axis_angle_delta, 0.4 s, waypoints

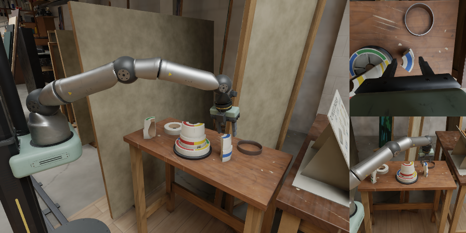R 668 -430 130, 26 -1 -96, 28 -96 8, 59. Base. Camera 27 -936 502, 54 76 -36, 81 -58 0

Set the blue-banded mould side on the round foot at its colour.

position: -0.2 -0.1 -3.5
base: 0.0 0.0 0.0
